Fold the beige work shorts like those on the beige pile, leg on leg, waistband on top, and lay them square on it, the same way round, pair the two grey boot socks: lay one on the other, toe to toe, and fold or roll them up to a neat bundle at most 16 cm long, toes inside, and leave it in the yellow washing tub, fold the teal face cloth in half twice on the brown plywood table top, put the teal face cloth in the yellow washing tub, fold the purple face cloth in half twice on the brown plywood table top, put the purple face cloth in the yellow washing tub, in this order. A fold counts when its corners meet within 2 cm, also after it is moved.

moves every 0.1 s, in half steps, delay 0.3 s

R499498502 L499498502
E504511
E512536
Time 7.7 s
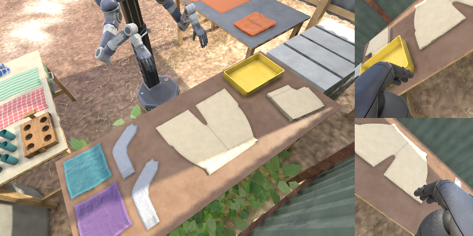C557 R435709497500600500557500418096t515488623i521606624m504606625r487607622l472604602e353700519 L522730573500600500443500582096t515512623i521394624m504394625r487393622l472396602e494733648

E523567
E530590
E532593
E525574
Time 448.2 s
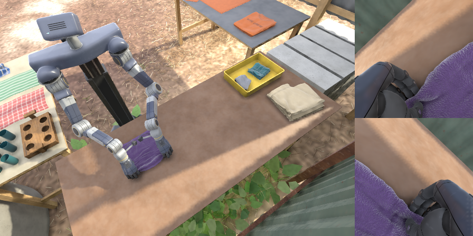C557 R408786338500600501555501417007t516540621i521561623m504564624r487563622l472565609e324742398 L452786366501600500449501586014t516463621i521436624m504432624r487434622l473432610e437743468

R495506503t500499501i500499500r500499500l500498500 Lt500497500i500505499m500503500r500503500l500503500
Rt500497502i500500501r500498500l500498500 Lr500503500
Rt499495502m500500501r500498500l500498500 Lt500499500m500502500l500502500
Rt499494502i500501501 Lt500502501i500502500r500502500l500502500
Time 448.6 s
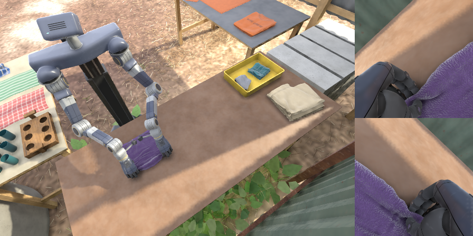C557 R407786339500600500555500417004t516542621i521559624m504562624r487560622l472562609e324743398 L452786367501600499449501586007t516459621i521438624m504436624r487437622l473435610e436743469

Rr500498500l500498500 Lt499504502i500501501m500500501
Lt499505502r500501500l500502500
Rt500495502 Lt499505502i500500501r500502500
Ll500502500
Rt500495502 Lt500505501r500502500
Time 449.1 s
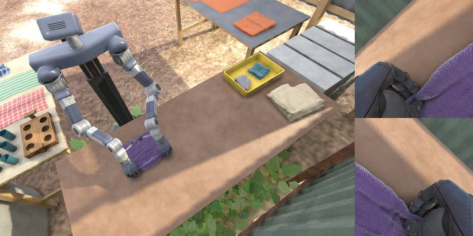C557 R407785339500600500555500417007t516539622i521559624m504562625r487557622l472559609e324743398 L452786367501600499449501586005t516460622i521440624m504438624r487441622l473439610e436743469

Rt500496501m500499500 Lt500505501
R495508503t500500501i500498500m500498500 Li500499500r500499500l500499500
R495508505t500503499i500497499m500497499 L497510505t499505502i500499501m500501501r500496500l500496500
R495506505t501507498i500494499m500497499r500499500l500499500 L494508507t500501501i500501500m500501500r501500500l500500499
R495506505t501507498m500497500r500498500 Lt500496499i500503499m500502499r500501500
Ri499495499m500498500 L496508507t501490497i499507498m500504499r500503500l500503500
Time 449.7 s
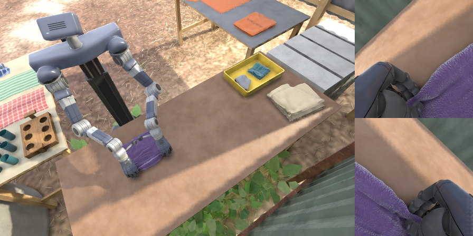C557 R407785339500600501555501417005t516540623i521559625m504560625r487557622l472558609e324743398 L452785367501600499449501586008t516462622i521440625m504438625r487442622l473440610e436743469

R495506505i499494498m500497499l500498500 L496508507m500503499
R495504505t501507497i499493498r500498500 L497506505
R495504505 L496506507r500501500l500501500
R495504505 Lt501494498i500506499m500501500r500501500l500501500
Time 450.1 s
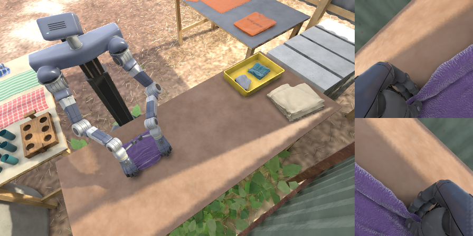C557 R407785339500600501555501417002t516542622i521558625m504558625r487555622l472557609e323743399 L451785368501600500449501586002t515459622i521442624m504441624r487443622l472441609e436743469

Li500506498
Lt501493498m500502500r500501500l500501500
Li500506498r500501500
hold
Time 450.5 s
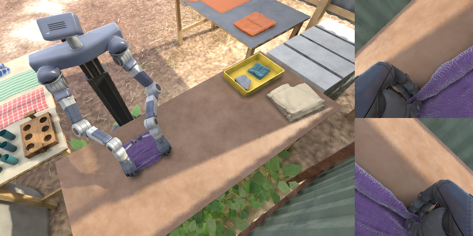C557 R406785340500600501555501417001t515541622i521558625m504557624r487553622l472556609e323744399 L451785368501600499449501586001t515458622i521442625m504441624r487445622l472443609e436744470

Li500507498m500502499r500501500l500501500
hold
L497506504
Lm500502499
Lt501493497
hold
hold
L497506504
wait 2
R498500502 L497502504
R498496502 L497498504
R497488504 L497490504
R497482504 L497482505
R495476505 L497476505
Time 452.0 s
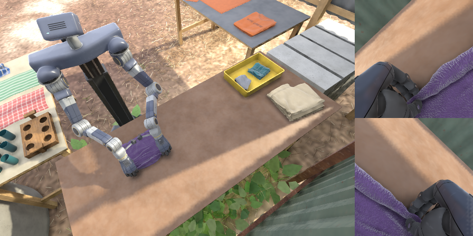C557 R406785340499600501555501417001t515541622i521557625m504557624r487553622l472556609e323744399 L451785368501600500449500586001t516458622i521442625m504442624r487446622l472444609e436744470

R495472507 L496474507
R494474509m500498500 L494474509
R494476509 L494474509
R495478507 L494478509
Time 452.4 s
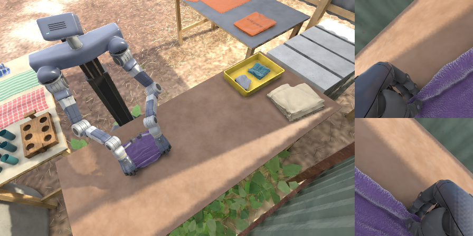C557 R406781341499600501555501417001t515541622i521557625m504557624r487553622l472556609e323744399 L450782369500600500449500586001t516458622i521443625m504442624r487446622l472444609e437744470

R493482507t501508497l501499500 L494482507
R495488505 L497490505
hold
hold
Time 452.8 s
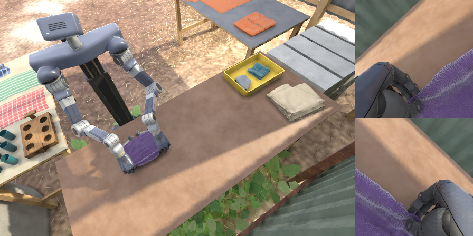C557 R405776342499600501555501417001t515541622i520557625m504556624r487553622l472556609e322744399 L449776371500600500449500586001t516458622i521443625m504442624r487446622l472444609e437743470

hold
L498498502
hold
R497498504 L497498504
R497496505 L497496504
R494494507498500498500 L494492507
R494490509496500497500 L494490511498498500500
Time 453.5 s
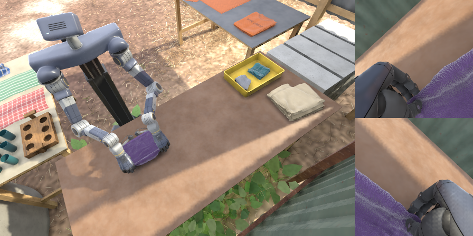C557 R405776342499600501555501417001t515541622i520557625m504556624r487553622l473555609e322744399 L449776371500600500449500586001t516458622i521443625m504442624r487446622l472444609e437743470

R491488513 L491488515496498497500
R489486516496500497500m500498499 L489484516496500497500
R486484518496500497500 L486482518496500497500
R486484520496500497500 L488484520495500497500
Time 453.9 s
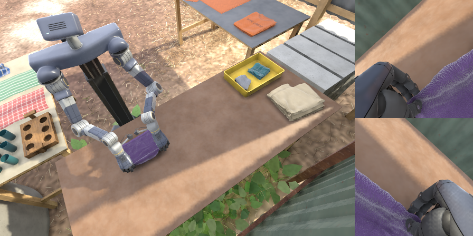C557 R404774344500600500555499417001t515541622i520557625m504556624r487553622l473555609e321745400 L449775372501600500448501586001t516458622i521443625m504442624r487446622l472444609e437744471

R485486522495500497500 L485486522
R485488522495500497500 L485486522496500497500e496508518
R485490522495500497500 L485488522495500497500e494510521
R485490522495500497500 L485490524495500497500
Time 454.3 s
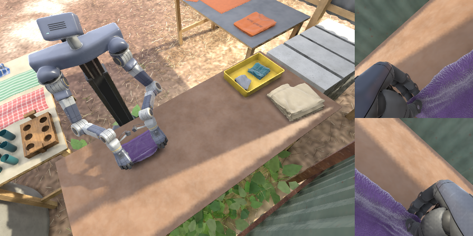C557 R401771348503600497555496417001t515541622i520557625m504556624r487553622l473555609e317748403 L446771376503600496448505585001t516458622i521443625m504442624r487446622l472444609e435747476

R485490524495500497500 L483490525495500497500
R483490525495500497500 L483490525493500496500
R483490525495500497500 L485490524493500496500
R483492523493500494500 L485492524495500497500
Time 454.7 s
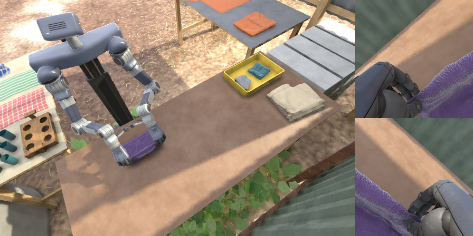C557 R398769352505600492555491417001t515541622i520557625m504556624r487553622l473555609e314751408 L443769381505600492448509585001t516458622i521443625m504442624r487446622l472444609e432750481

R485496524493500494500 L483496525495500495500
R485498524495500497500 L483498525495500495500
R483502523495500497500 L483502525495500497500
R483506525493500496500 L483506525495500497500
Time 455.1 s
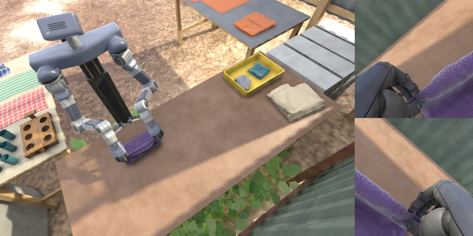C557 R395767357509599487554485418001t515541622i520557625m504556624r487553622l473555609e311755414 L440767386508599487449515584001t516458622i521442625m504442624r487446622l472444609e426754487

R485508525493500496500 L485508525493500496500
R485510525495500495500 L485512525493500496500
R485514524495500495500 L485514524495500497500
R483516521493500496500 L483516523495500497500
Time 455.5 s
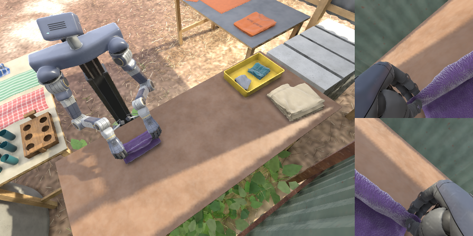C557 R392768361511598483554480418001t515541622i521557625m504556624r487553622l473555609e308757420 L437768390511598483449520584001t516458622i521442625m504442624r487446622l472444609e419757492

R485516522493500496500 L485516522495500495500
R485516522495500495500 L485514522493500494500
R486516520495500497500 L486514520e383490503
R486516520495500497500 L486516520496498497500e400484500
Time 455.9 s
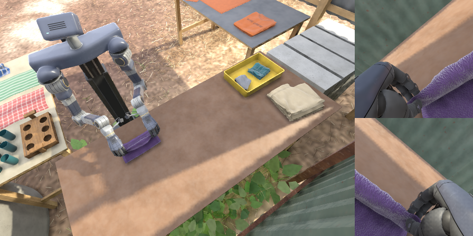C557 R389771366514597479553474419001t515541622i521558625m504556624r487553622l473555609e304760430 L434771395513597478450525583001t516458622i521442625m504442624r487446622l472444609e402761498

R488518518496500497500 L488516518495498497500
R491518516496500497500 L488520518
R491518516 L491518516496500499500
R491516515496500499500 L493518515
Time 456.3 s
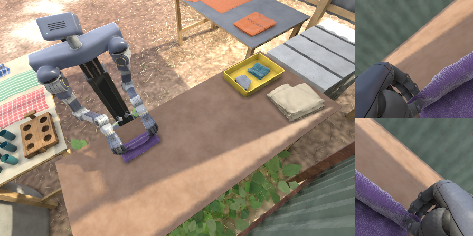C557 R386775370517595474552469421001t515541622i521558625m504556624r487553622l473555609e300761443 L430774399516595474450530581001t516458622i521442625m504442624r487446622l472444609e374758500

R493514513 L493514513498500498500
R494512509498500498500 L494512511498500498500
R495508505 L496508507
L497504504
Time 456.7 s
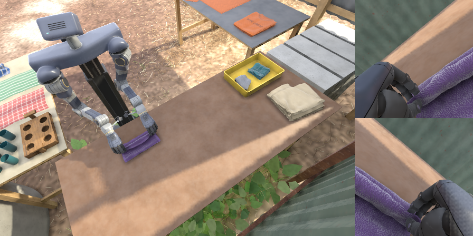C557 R385778373518594472552467421001t515541622i521558625m504556624r487553622l473555609e298761449 L429778402517595472450533580001t516458622i521442625m504442624r487446622l472444609e367755501

hold
R500500502
hold
hold
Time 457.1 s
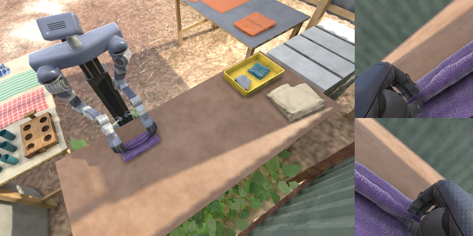C557 R384780374519594472552466422001t515541622i520558625m504556624r487553622l473555609e298760453 L428780403518594471450534580001t516458622i521442625m504442624r487446622l472444609e364754503

hold
hold
hold
L502500502
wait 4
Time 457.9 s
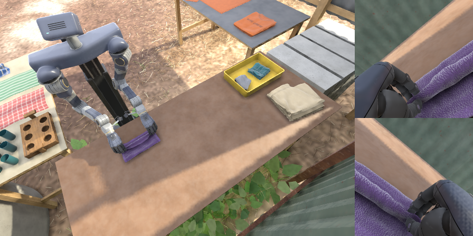C557 R384780374519594472552466422001t515541622i521558625m504556624r487553622l473555609e298760453 L428780403518594471450534580001t516458622i521442625m504442624r487446622l472444609e364754503

R498500502
R498502502502500502500 L500500502502500500500
R500502502504500503500 L500502502504500503500
R500502502505500503500 L500504502504500503500
R500502500505500505500 L500504502505500503500
R500504502505500505500 L500504502507502504500
R500504502507500506500 L500504502507502504500
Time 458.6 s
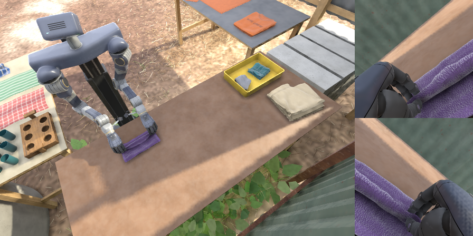C557 R384781374518595473552468421001t515541622i521558625m504556624r487553622l473555609e298760452 L428780404517595473450532581001t516458622i521442625m504442624r487446622l472444609e365754502

R500502502507500506500 L500502502507500506500
R500500502507500504500t501508498 L497500504507500506500
R497500504507500504500t501507498 L499500504505500503500e508504491
R497500504505500505500i500494498 L497500504505500503500
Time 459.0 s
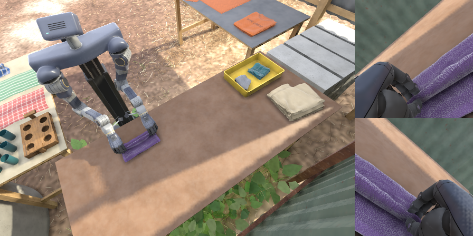C557 R384782374514597478554474420001t515541622i521558625m504556624r487553622l473555609e299761447 L428782404514597478450526583001t516458622i521442625m504442624r487446622l472444609e369756501

R499500504505500505500t501503499i500496499m500499500r500502500l499502500 L497500504505500503500t500496499i499505499m500501500r500499500l500499500
R499500504505500503500t500496501i500501500m500503501r500506500l499506500 L499500504505500503500t499504502i499500500m500498501r500495500l500495500
R497500504505500503500t500491502i500503500m500505501r500508500l500506500 L499500504507500504500t499509502i500496500m500497501r500492500l500493500
R497500504505500503500t499490502i500504500m500505500r500507500l500507500 L497500504507500506500t500510502i500495500m500496501r500492500l500493500
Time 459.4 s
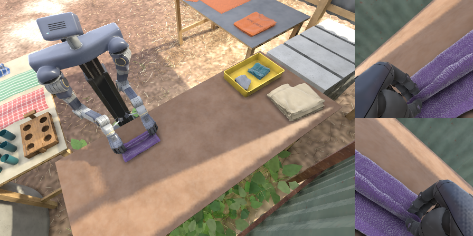C557 R383782375511598482554479419001t515541622i521558625m504556624r487553622l473555609e299761445 L428782404511598482449521584001t516458622i521442625m504442624r487446622l472444609e371757500

R497500505507500504500i500504500m500504500r500505500l500506500 L497500505505500505500t500508501m500497500l500495500
R497498505507500506500r500503500 L497500505505500503500i500497500m500498500l500497500
R494498507505500505500t500499500 L494498507505500503500i500499500
R494500509505500503500t500499500i500501500m500501500r500501500l500501500 L494498509507500504500i500499500m500499500r500499500l500499500
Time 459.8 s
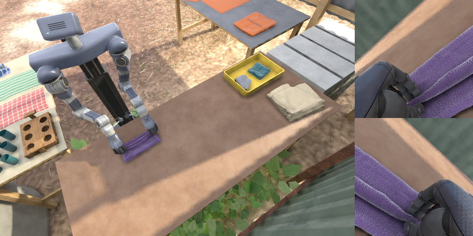C557 R383782376508599487555484418012t515534624i521560625m504561625r487561622l472562609e300761442 L428782405508599487449515584012t515466624i521439625m504439625r487439622l473437609e375758499

R492500509507500504500 L494500511507500504500m500499500
R492498509507500506500t500499500i500501500m500501500r500501500l500501500 L496500511507500506500t500501500i500499500m500499500r500499500l500499500
R492498511507500506500 L494500511507500506500m500499500
R491500513507500504500t500499500i500501500m500501500r500501500l500501500 L493500513507500504500t500501500i500499500m500499500r500499500l500499500
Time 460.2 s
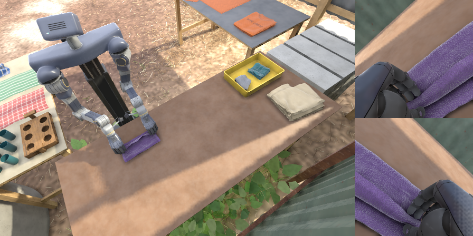C557 R382783377505599491555490417018t515531625i521563625m504563625r487564622l472566609e301761440 L427782406505600492448510585018t515470625i521437625m504437625r487436622l473434609e378759499

R491500513505500503500i500501500 L493498515505500503500m500499500l500499500
R491500513505500505500t500499500i500501500m500501500r500501500l500501500 L493498513505500503500t500501500i500499500m500499500r500499500l500499500
R491498515505500505500i500501500 L491498515505500503500
R491498515505500503500t500499500i500501500m500501500r500501500l500501500 L491500515505500503500t500501500i500499500m500499500r500499500l500499500
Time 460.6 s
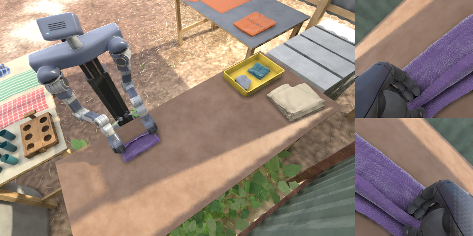C557 R380783379502600497555497417020t515530625i521564625m504564625r487565622l472567609e301761439 L425783409502600497448503585020t515471625i521436625m504436625r487435622l473433609e381760499

R489500516505500503500 L491500516505500505500
R489498516505500503500t500499500i500501500m500501500r500501500l501501500 L490498518505500503500t500501500i500499500m500499500l500499500
R489498516504500503500 L490498518504500503500
R489498514504500503500t500499500i500501500m500501500r500501500l500501500 L491498516504500503500t500501500i500499500m500499500r500499500l500499500
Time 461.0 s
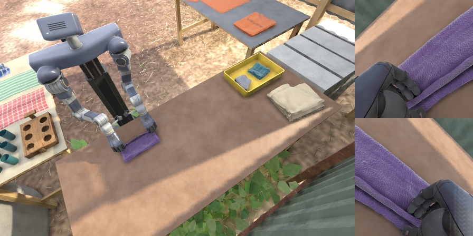C557 R378783383498600502555502417022t515529625i521565625m504565625r487566622l472568609e301761439 L423783412499600502448498585022t515472625i521435625m504435625r487434622l473432609e380759499

R491498513505500503500 L491498513505500503500
R494496511505500503500t500498500i500501500m500501500r500501500l500501500 L494496511t500501500i500499500m500499500r500499500l500499500
R496492507m500501500l500501500 L496494509504500501500t500501500r500499500l500499500
R495488507i500502500m500502500r500502500l500502500 L495490507t500502500i500499500m500499500r500498500l500498500
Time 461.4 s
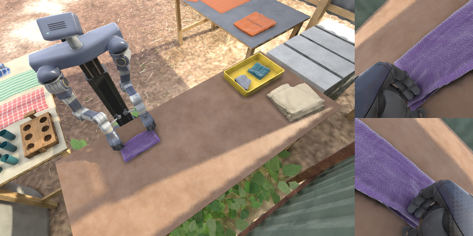C557 R376782386496600505555506417024t514528625i521566625m504566625r487567622l473569609e301761440 L421782416496600505448494585024t515473625i521434625m504434625r487433622l473431609e377759499

R494482507i500501500m500501500r500501500 L497482505500500500500i500499500m500499500r500499500e505500497
R497476505t501499500i500501500m500501500r500501500 L497474505i500498500m500498500r500499500
R499472504 L497470505i500499500
R499470504t500499500i500501500m500501500r500501500l500501500 L497472504t500501500i500499500r500499500l500499500
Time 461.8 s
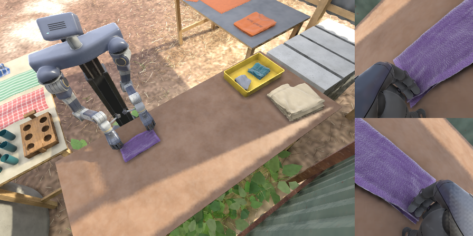C557 R375781387495600507555508417027t514526625i521568625m504568625r487568622l472570609e301761440 L420781417496600507448492585026t515474625i521433625m504433625r487431622l473430609e378759499

R499474504t500499500 L499474504
R498480502 L499478504
R498486502 L500486502
R500490502 L498492502
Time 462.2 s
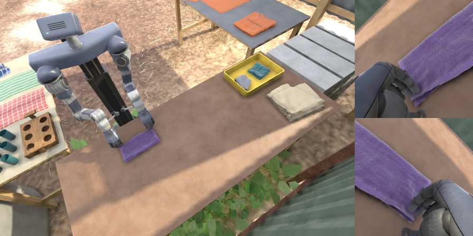C557 R374775388495600507555508417029t515525625i521569625m504569625r487569622l472571609e302761436 L420775418496600507448492585029t515475624i521431625m504431625r487431622l473429609e385760499

R500494502
hold
hold
hold
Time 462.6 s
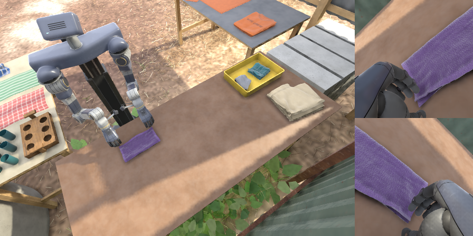C557 R374772388495600507555508417030t515525625i521569625m504569625r487570622l472572609e303761434 L420772418496600507448492585029t515475624i521431625m504431625r487430622l473428609e389761499

R500498502500498500500e498500489 L502498502500502500500
R502498502500496500500e498498487 L505496505500504500500
R506496501500494500500 L511492508500506500500
R509492504500490500500t500499500i500501500m500501500r500501500l500501500 L514488511500508500500i500499500m500499500r500499500l500499500
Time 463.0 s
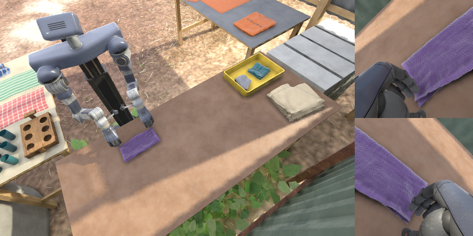C557 R374772388495600507556508417030t515525625i521569625m504569625r487570622l472572609e302761434 L420772418496600507448492585029t515475624i521431625m504431625r487430622l473428609e390761499

R513490505500484500500 L522486513500512500500
R517488506500480500500t500499500i500501500m500501500r500501500l500501500 L527484516498514500500t500501500i500499500m500499500l500499500
R523486507500478500500t500499500 L533482519498516500500
R525486507500478500500t500499500i500501500m500501500r500501500l500501500 L535482519500518500500t501502500i500499500m500499500r500499500l500499500
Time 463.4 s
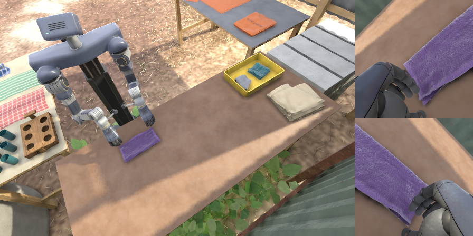C557 R376771388494600507562509422031t515524625i521570625m504570625r487570622l472572609e303760431 L424770420496600507454492588030t515475624i521430625m504430625r487430622l473428609e394761499

R525488507500478500500t500499500 L537482520500520500500
R527492507500476500500t500498500i500501500m500501500r500501500l500502500 L537482520500520500500t500502500i500499500m500499500r500498500l500498500
R527494509500476498500i500501500m500501500 L537482520500518500500t500501500i500499500m500499500l500499500
R529494510500476498500t500498500i500502500m500502500r500502500l500502500 L539484520500518500500t500501500i500498500m500498500l500498500e552490515
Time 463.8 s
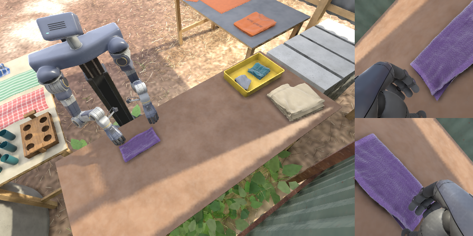C557 R382768390493600506574509433033t515523624i521571625m504571625r487571622l472573609e305759424 L431766424497600507466492594033t515477625i521429625m504429625r487429622l473427609e401761500

R531496510500474498500 L541486520498520500500t500501500i500499500l500499500e550488516
R533498511500470500500t500498500i500502500m500502500r500502500l500502500 L543488521498522500500t500502500i500499500r500499500l500499500
R535500511500468500500 L545488519498524500500i500499500l500499500
R536498511500468498500t500498500i500502500m500502500r500502500l500502500 L547486520498524500500t500502500i500498500m500499500r500498500l500498500
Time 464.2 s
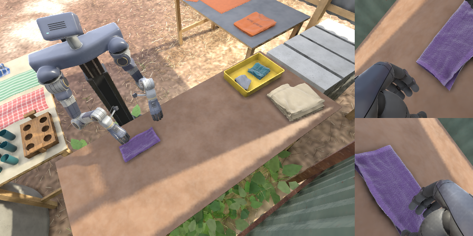C557 R389767391493600504585509449037t515521624i521573625m504573625r487573622l472575609e308757419 L440762428499600507481493598036t515478624i521428625m504427625r487427622l473425609e412759503

R538498514500468498500 L547486520500524500500
R540498514500468498500t501498500i500502500m500502500r500502500l500502500 L547486520500524500500t500502500m500498500r500498500
R540500514500468498500 L547486520498524502500t500501500i500499500l500499500
R540500514500468498500t500498500i500502500m500502500r500502500l500502500 L547488520498524502500t500502500i500499500m500498500l500499500
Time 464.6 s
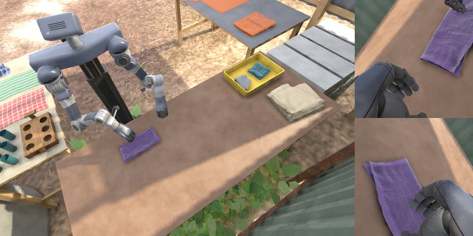C557 R396767393492600503594509468040t514520624i521574625m504574626r487575622l472577609e310755414 L449760431500600506497494600039t515480624i521426625m504427626r487426622l473424609e420756505

R540498514500470498500 L547490520498524500500t500501500i500499500l500499500
R540498516500470498500t500498500i500502500m500502500r500502500l500502500 L544490517498524500500t500502500i500498500m500499500r500499499l500498500e542472513
R538498516498468498500t500498500 L540490514498522500500
R536498513498468498500 L536492513498522500500m500499500r500498500
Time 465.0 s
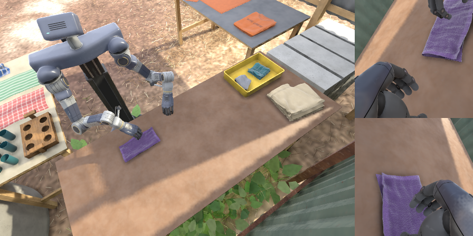C557 R405767396492600501599508492044t515518624i521576625m504577626r487577622l472579609e316751407 L460758435500600505515495599042t515482624i521425625m504424626r487424622l473422609e430751507

R536500515500470498500 L533496511498520500500
R536504515500474498500 L531496510498518500500m500499500l500499500
R538508516500476498500 L529496510498516500500
R537512518500478498500 L529496508498516500500t500501500i500499500m500499500
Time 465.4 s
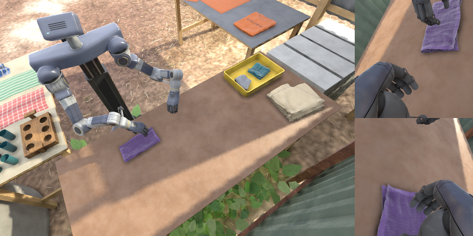C557 R414767399493600499598507516047t515516624i521578625m504578626r487578622l472581610e322746402 L469756438501600503532497595045t515483624i521423625m504423626r487423622l473421609e439745509

R537516518500478498500 L527498507500514500500
R536520515500476500500 L523498507500514502500r500499500
R530522514500476500500 L520498504498514502500
R522522511500478498500 L516496503496514499500
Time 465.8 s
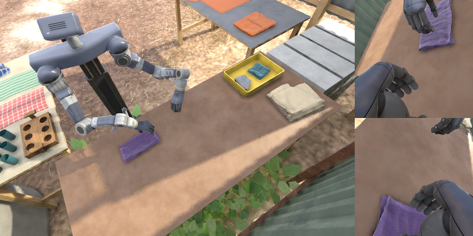C557 R423769403494600498594507534048t515516624i521578625m504578626r487578622l472581610e329742400 L477756440501600502544498590046t515484624i521423625m504422626r487422622l473420609e444741509

R513522507500484498500 L509496504498512500500
R505522505500490498500 L504498503500508500500
R501522504500494498500 L502498500500504500500
R499524504 L500498500500504500500
